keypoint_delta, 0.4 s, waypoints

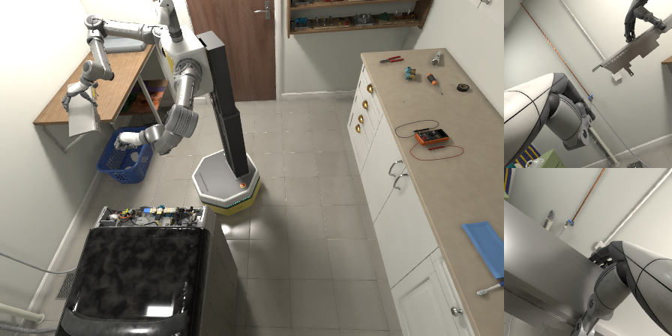R -1017 860 1186, -23 97 -12, -87 -26 -42, 104, tips 7 -23 127, 25 115 132, 7 114 134, -11 115 131. L -732 932 923, -64 76 -7, 76 65 7, 0, tips 23 -48 87, 19 -51 134, 7 -47 81, -11 -43 72. Base. Camera 2017, -7 78 63, 100 9 0

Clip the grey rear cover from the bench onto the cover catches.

R501499500t494541507i498470504m499487500r499491502 L501500500t501500499i500499501m500500500r500500500 B528507648
